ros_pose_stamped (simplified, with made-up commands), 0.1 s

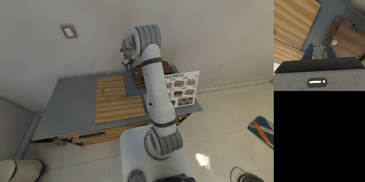R 671 86 186, 0 1 -100, 57 -82 -1, 39. Base. Head -10 53. Camera -3 137 755, 59 -11 -80, -18 -98 0
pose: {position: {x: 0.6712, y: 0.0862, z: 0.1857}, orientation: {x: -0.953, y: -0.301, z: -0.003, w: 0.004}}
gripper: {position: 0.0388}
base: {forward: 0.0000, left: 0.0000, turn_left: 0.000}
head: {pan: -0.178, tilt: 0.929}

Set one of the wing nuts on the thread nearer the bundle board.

pose: {position: {x: 0.6856, y: 0.0330, z: 0.1690}, orientation: {x: -0.959, y: -0.284, z: 0.000, w: 0.000}}
gripper: {position: 0.0298}
base: {forward: 0.0001, left: 0.0000, turn_left: 0.000}
